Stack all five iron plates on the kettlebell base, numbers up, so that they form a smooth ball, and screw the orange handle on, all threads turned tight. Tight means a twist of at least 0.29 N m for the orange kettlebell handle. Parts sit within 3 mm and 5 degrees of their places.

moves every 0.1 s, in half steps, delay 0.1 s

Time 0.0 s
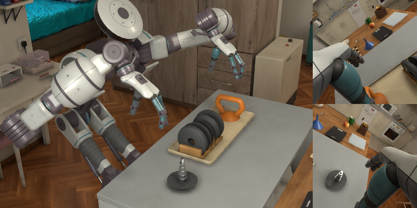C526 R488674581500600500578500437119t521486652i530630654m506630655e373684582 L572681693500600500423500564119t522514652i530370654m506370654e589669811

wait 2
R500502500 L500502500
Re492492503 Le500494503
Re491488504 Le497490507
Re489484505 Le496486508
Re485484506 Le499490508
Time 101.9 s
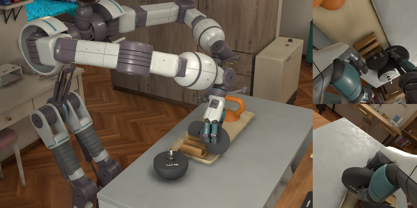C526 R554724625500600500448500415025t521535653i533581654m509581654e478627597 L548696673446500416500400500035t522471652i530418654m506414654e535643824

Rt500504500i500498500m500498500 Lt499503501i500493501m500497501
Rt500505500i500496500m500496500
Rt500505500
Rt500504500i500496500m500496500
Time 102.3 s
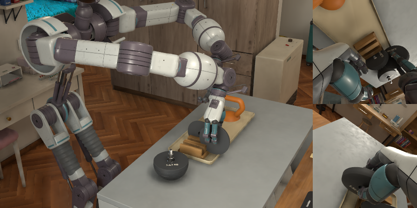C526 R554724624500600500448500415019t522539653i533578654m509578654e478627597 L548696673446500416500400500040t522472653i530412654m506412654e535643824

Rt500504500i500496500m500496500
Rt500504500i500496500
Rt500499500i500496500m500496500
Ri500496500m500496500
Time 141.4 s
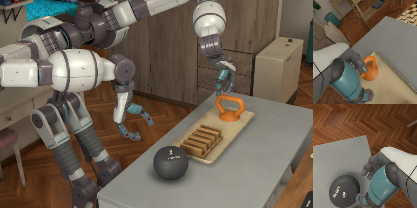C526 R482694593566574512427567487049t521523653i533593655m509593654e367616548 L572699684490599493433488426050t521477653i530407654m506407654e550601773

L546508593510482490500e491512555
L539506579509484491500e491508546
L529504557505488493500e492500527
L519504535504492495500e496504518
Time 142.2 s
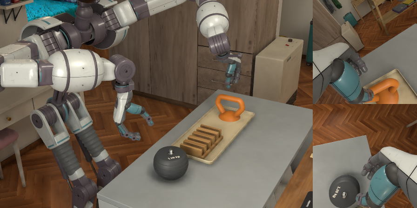C526 R482694593566574512427567487049t521523653i533593655m509593654e367616548 L584701707500600500446500416050t521477653i530407654m506407654e548604787

hold
hold
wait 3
L499512498
L499530498
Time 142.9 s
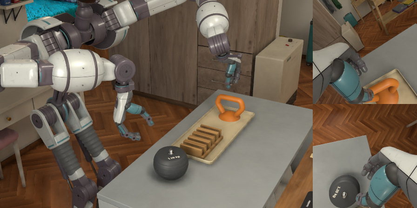C526 R482694593566574512427567487049t521523653i533593655m509593654e367616548 L584701707500600500446500416050t521477653i530407654m506407654e548604787

L498556496e514546497
L498574496e519556492
R503500501 L498578496e514550492
L499568498499500498500
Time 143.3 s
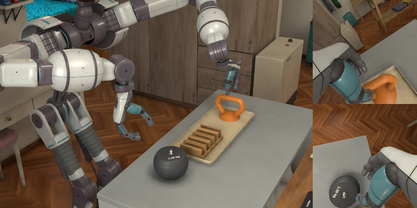C526 R482694593566574512427567487049t521523653i533593655m509593654e367616548 L584713707499600500446500416050t521477653i530407654m506407654e551613785

L499548498e507538501
L498536501e506542506
L498520501e503528505
Le501510502
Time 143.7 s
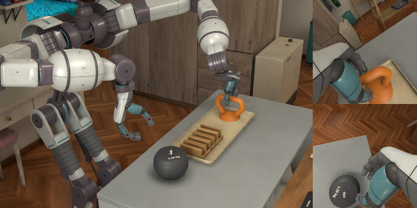C526 R482693593566574512427567487049t521523653i533593655m509593654e367616548 L584722706500600500446500416050t521477653i530407654m506407654e552619785

L500500500
hold
hold
Lt500494500i500503500m500503500
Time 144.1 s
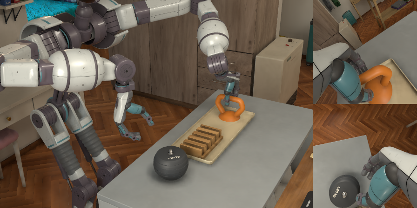C526 R482694593566574512427567487049t521523653i533593655m509593654e367616548 L583723706500600500446500416050t521477653i530407654m506407654e552621785

Lt500493500i500505500m500505500
Lt500493500
Lt500495500i500505500m500505500
Lt500496500i500504500m500504500
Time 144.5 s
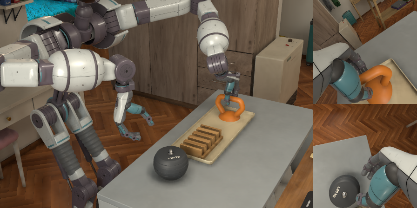C526 R482694593566574512427567487049t521523653i533593655m509593654e367616548 L584723706500600500446500416038t522470653i530412654m506411654e552621785

Lt500496500i500504500m500504500
Lt500496500i500505500m500504500
Lt500496500m500504500
Lt500496500i500505500m500504500
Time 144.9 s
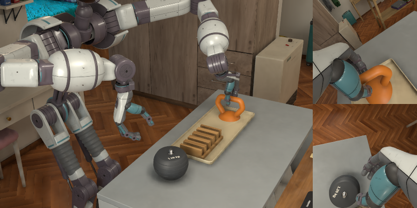C526 R482694593566574512427567487049t521523653i533593655m509593654e367616548 L584723706500600500446500416029t522466654i530417654m506417654e552621785

Lt500495500i500505500m500504500
Lt500495500i500505500m500504500
Lt499495500i500505500m500504500
Lt499495500i500505500m500505500
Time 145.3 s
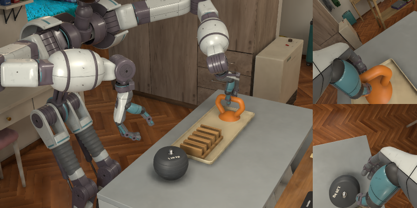C526 R482694593566574512427567487049t521523653i533593655m509593654e367616548 L584723706500600500446500416018t522460654i529423655m506421654e552621785

Lt499500500i501500500m500505500
Lt501494498i500504498m500501499
Lt502481494i500512496m500504498
Lt504470488i499519493m500507496
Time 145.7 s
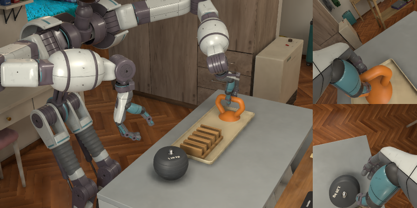C526 R482694593566574512427567487049t521523653i533593655m509593654e367616548 L584723706500600500446500416014t521459653i530424654m506424654e552621785

Lt504468487i499520492m500509496
Li499521492m500510496
Lt504471488
hold
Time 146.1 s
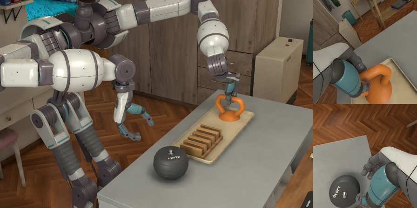C526 R482694593566574512427567487049t521523653i533593655m509593654e367616548 L583724706500600500446500416009t521455652i529426654m505426654e552621785

hold
R497502495499496498500 L501486502
R496504489500492496500 L500478500
R491506480502486492500 L498466496
R488508470505480488500 L494456489500504500500
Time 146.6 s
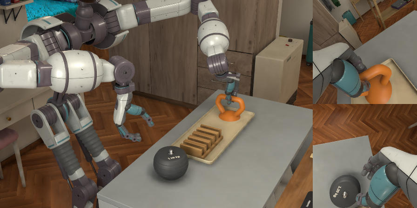C526 R482694591567573515429568484049t521523653i533593655m509593654e365617548 L584723707500600500446500416009t521455652i529426654m505425654e552621785

R482510459508476485500 L486444483500508500500
R481512453508472482500 L478424473500512500500
R483514452507470480500 L473408462499516498500e494462489
R484514454507470480500 L468400454500520500500e494452485
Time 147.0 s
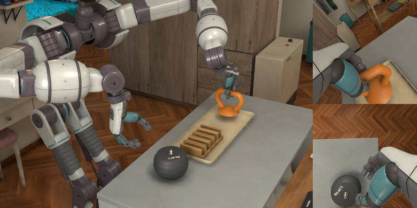C526 R480696583570563533442577475049t521523653i533593655m509593654e349626550 L580710701500600500440500420009t521455652i529426654m505425654e551615786

R486512458507474483500 L464402447500524500500e494450476
R487510464506478485500 L460404440500528500500e494450476
R491508475503484489500 L454418432500532500500e495454471
R494504485502490492500 L447434424500536500500e498458458
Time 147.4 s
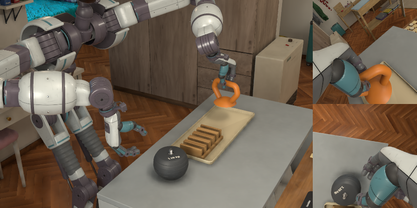C526 R478698576570554547455584470049t521523653i533593655m509593654e340631552 L573693689500600500425500433009t521455652i529426654m505425654e550606781

R494504494501494497500 L443456420500538500500e501470452
L443468417500538500500e502474444
R497502499500500500500 L443484417501538502500e504484441
L443488417500538500500e503484443
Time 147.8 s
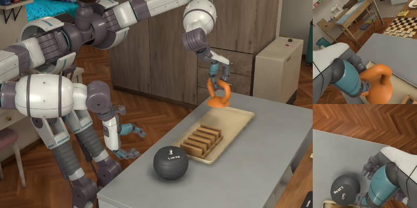C526 R478698576569553549457585469049t521523653i533593655m509593654e339631553 L561689673500600501410500456009t521455652i529426654m505425654e551602769

L442490415498540501500e501484443
L442496418498540501500e500490441
L441494416498538501500e499490439
L441490416497538499500e497488440
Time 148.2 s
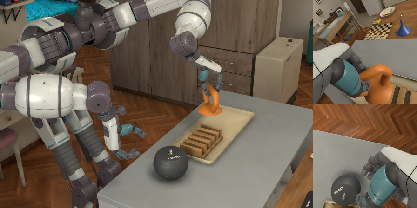C526 R478698575569553549457585469049t521523653i533593655m509593654e339632553 L551689658500600501402500478009t521455652i529426654m505425654e552600760

L442492415497540499500e496490443
L442494418498540501500e495496441
Re499496498 L443492417498538501500e497502440
L443488417498538501500e492498440
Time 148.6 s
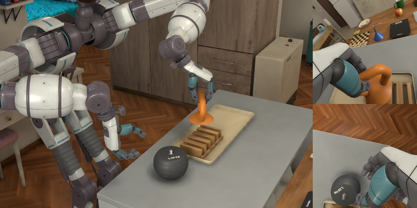C526 R478698575569553549457585469049t521523653i533593655m509593654e339631553 L538690638500600501400500509009t521454652i529426654m505425654e551599743

L443494420498538501500e491498441
Re499500498 L443492417498540501500e491500441
L443492417497540499500e489504442
L443492417497540499500e487502443
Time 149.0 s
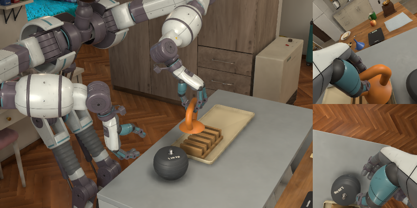C526 R478698575569553549457585469049t521523653i533593655m509593654e339631553 L527691621500600501407500536009t521454652i529426654m505425654e549600730

L443492417498538501500e487504443
L443490417498538501500e485504444
L445488421496538502500e485504447
L449492428498536501500e487508450
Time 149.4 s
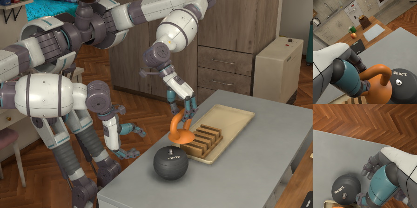C526 R478698575569553549457585469049t521523653i533593655m509593654e339631553 L516691605500600501420499560009t521454652i529426654m505425654e546601718

L458490439497530499500e487504459
L469488451496522500500e489504472
L478488469496514502500e492500481
L488488482498508501500e498498488
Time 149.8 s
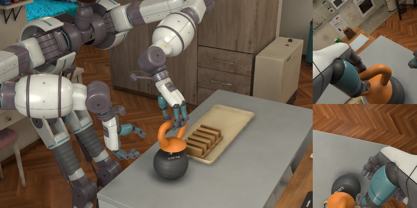C526 R478698575569553549457585469049t521523653i533593655m509593654e339631553 L508691594500600501431500572009t521454652i529426654m505425654e544602711

Le499500498
L500488500497502499500
hold
hold
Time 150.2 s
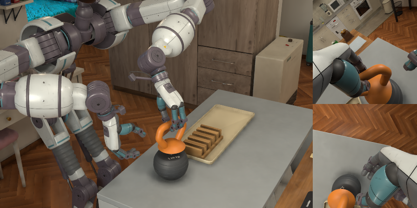C526 R478698575569553549457585469049t521523653i533593655m509593654e339631553 L508691593500600500433500574009t521454652i529426654m505425654e544603710

hold
hold
L498486501
R497496504 L496484502
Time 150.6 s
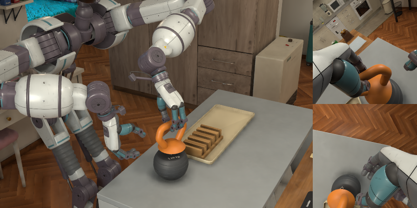C526 R478698575569553549457585469049t521523653i533593655m509593654e339631553 L508692593500600500433500574009t521454652i529426654m505425654e544603710

hold
hold
hold
hold
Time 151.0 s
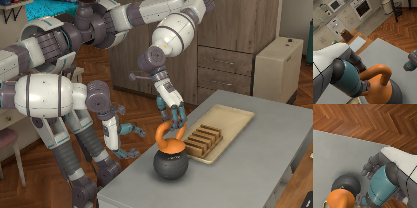C526 R478698576569553549457585469049t521523653i533593655m509593654e339631553 L508691593500600500433500574009t521454652i529426654m505425654e544603710

L497492504e500496496
L496496505e501496497
L495502507e498504496
R496498502 L495504507e501500502
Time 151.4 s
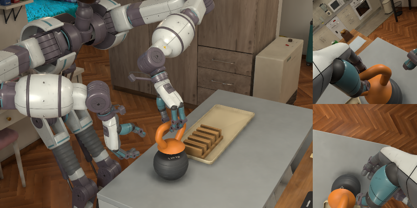C526 R478698576569553549457585469049t521523653i533593655m509593654e339631553 L507692593500600500432500574009t521454652i529426654m505425654e544603710

L496504505e500500500
L497510504e500508496
L498506501e500508496
L500506500e498500496
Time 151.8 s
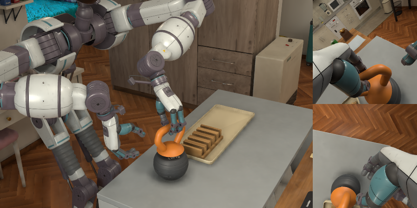C526 R477697575569553549457585469049t521523653i533593655m509593654e338631553 L507696594500600500433500574009t521454652i529426654m505425654e544605710

L497512504e501506497
L498502501e499500498
Le501500502
hold
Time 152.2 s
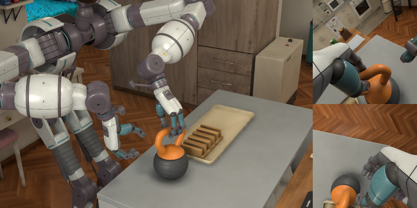C526 R477698576569553549457585469049t521523653i533593655m509593654e339631553 L507699594500600500433500574007t521454652i529426654m505426654e545607709

hold
hold
hold
R493490495 L500500500t502486495i500510497m500504498
R486476487 Lt500501500i500501500m500501500
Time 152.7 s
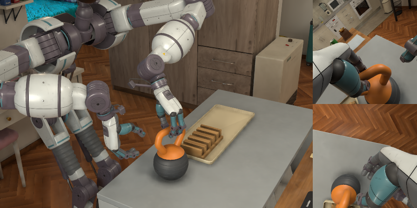C526 R477698576569553549457585469049t521523653i533593655m509593654e338631553 L507699594500600500432500574007t521454652i529427654m505426654e545607709

R476458472 Li500499500m500499500
R467442461 Li500499500
R461432453 Lt500500499i500499500m500498500
R458428452 Li500499500m500498500
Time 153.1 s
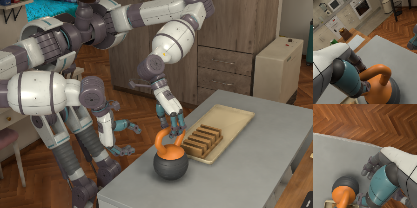C526 R472689569569553549457585469049t521523653i533593655m509593654e331633556 L507699594500600500433501574011t521457652i529425654m505425654e545607709

R459430454 Lt500504500i500495500m500494500
R463432457 Lt500511501i500490500m500491500
R470448466 L500498504498500496500t500516501i501486500m500489500
R481466478 L501498506494500494500t500515501i501487500m500489500
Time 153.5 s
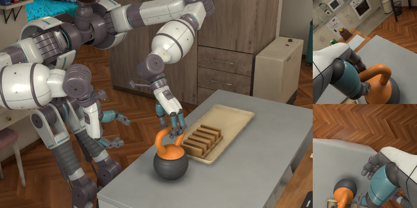C526 R464675561569553549457585469049t521523653i533593655m509593654e325635559 L507699594500600500433501574025t521463652i529418654m505418654e545607709

R492484490 L503496510492500493500t500513500i501489500m500489500
R498494496 L506494511489500492500t500511500i500490500m500489500e502492512
L507492512487500489500t500511500i500490500m500488500e502492512
L504490511485500485500t500512500i500489500m501488500
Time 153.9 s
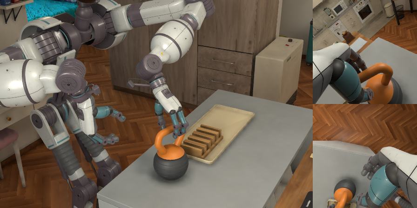C526 R462672558569553549457585469049t521523653i533593655m509593654e324634559 L508698595506600493433509573055t521479653i530403654m505404654e545606712

L505494513485500485500t500512500i500489500m501489500
L507490512484500484500i500493500
L509490513482500485500
L508490511482500485500
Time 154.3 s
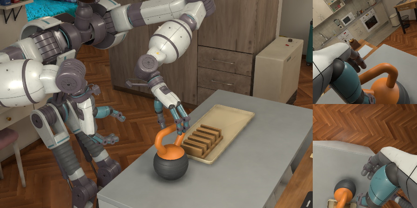C526 R462672558569553549457585469049t521523653i533593655m509593654e324635559 L509696598516597482435524572080t521492653i530392655m506392654e547607715

L510490510485500485500e501502506
L509490509485500485500e500500504
L508490507486500487500
L508496507488500491500
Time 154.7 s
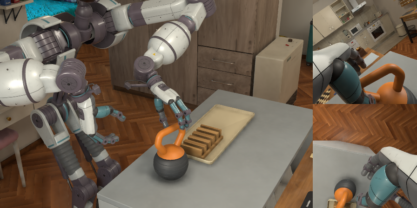C526 R462672559569553549457585469049t521523653i533593655m509593654e324633559 L512693599526592471438539568081t521492653i530392655m506391654e548608716

L509494504491500491500
L508494502493500492500
L507494496495500496500
L508492493
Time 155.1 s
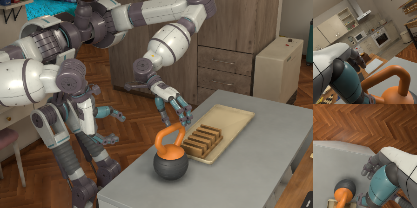C526 R462672559569553549457585469049t521523653i533593655m509593654e324634559 L514692600531589466440546566081t521492653i530392655m506391654e548609718

L506494494
L503496496
hold
hold
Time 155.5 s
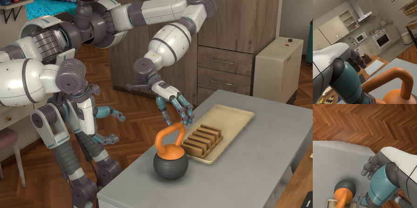C526 R462672558569553549457585469049t521523653i533593655m509593654e324634559 L515691598531588465440547565081t521492653i530392655m506391654e548609718

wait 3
R502500499 L502502499
R502502499 L502504499
Le497496495
hold
hold
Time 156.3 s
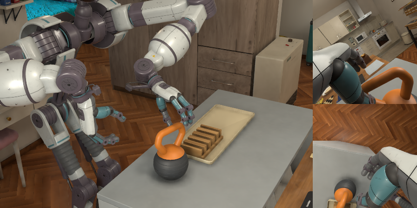C526 R462672558569553549457585469049t521523653i533593655m509593654e324634559 L515692598531588465440547565081t521492653i530392655m506391654e548609717

hold
L505500502
L512502498
L527502492
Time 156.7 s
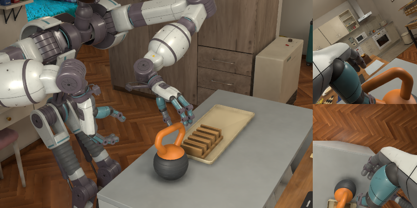C526 R462672558569553549457585469049t521523653i533593655m509593654e325635559 L515692598531588465440547565081t521492653i530392655m506391654e548609718

L538504482e501500506
L545504469
L542502452
L530506434t500496501e491516462
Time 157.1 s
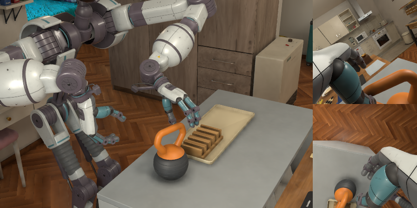C526 R462672559569553549457585469049t521523653i533593655m509593654e324634559 L523692594531589466440547565084t521496653i530392655m506391654e549610718

L510502417499500498500t500496501e480510438
L481500415e473508426
L452496424t503495500e466504421
L425500450e468508429
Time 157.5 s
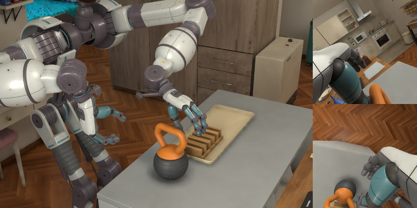C526 R463672558569553549457585469049t521523653i533593655m509593654e325635559 L524693579532588466441547566081t517493653i530392655m506391654e544611705

L411500478t505499500e469504439
L412502514t501501500e478500460
L424500544t500502500e488494482
L447502570t499502500e508496514
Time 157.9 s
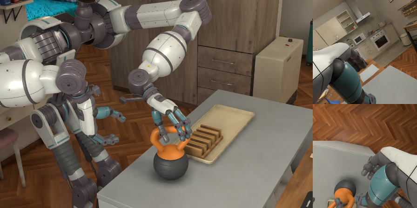C526 R462672558569553549457585469049t521523653i533593655m509593654e324634559 L508693575532588465441547565079t522490653i530392655m506391654e540612696

L475500584e517492536
L511502587e528488560
L541500580e531488574
L568502558e533490582
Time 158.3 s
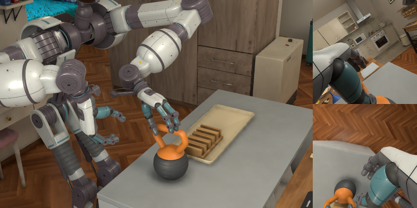C526 R462672558569553549457585469049t521523653i533593655m509593654e325634559 L502693590532588465441548565079t524491653i530392655m506391654e542610702

L583502532t497502500e530498577
L589500497e521500555
Re502498499 L582502467e509502525
L561498437t498499500e496502489
